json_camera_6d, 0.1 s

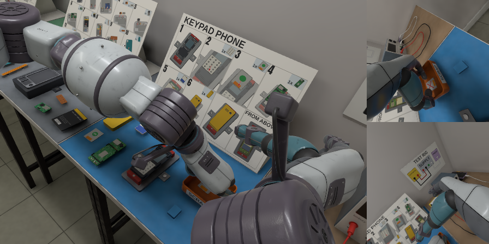R 163 28 422, -6 -28 96, 98 17 11, 119, tips 21 -14 152, 30 130 154, 6 130 155. L 64 146 678, 6 34 94, -79 -56 25, 19, tips 24 -31 134, 25 -85 135, 9 -55 87. Camera 586, 9 -73 -68
{"right": {"position": [0.163, 0.028, 0.422], "rotation": [0.190, -0.945, -0.265, 0.980, 0.165, 0.113], "gripper": 0.119, "thumb": [0.021, -0.014, 0.152], "index": [0.030, 0.130, 0.154], "middle": [0.006, 0.130, 0.155]}, "left": {"position": [0.064, 0.146, 0.678], "rotation": [-0.611, 0.758, -0.229, -0.789, -0.560, 0.253], "gripper": 0.019, "thumb": [0.024, -0.031, 0.134], "index": [0.025, -0.085, 0.135], "middle": [0.009, -0.055, 0.087]}}

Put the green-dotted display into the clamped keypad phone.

{"right": {"position": [0.163, 0.028, 0.422], "rotation": [0.191, -0.945, -0.264, 0.980, 0.166, 0.113], "gripper": 0.119, "thumb": [0.021, -0.014, 0.152], "index": [0.030, 0.130, 0.154], "middle": [0.006, 0.130, 0.155]}, "left": {"position": [0.065, 0.146, 0.678], "rotation": [-0.611, 0.758, -0.229, -0.789, -0.560, 0.253], "gripper": 0.019, "thumb": [0.024, -0.030, 0.134], "index": [0.025, -0.086, 0.135], "middle": [0.009, -0.054, 0.092]}}
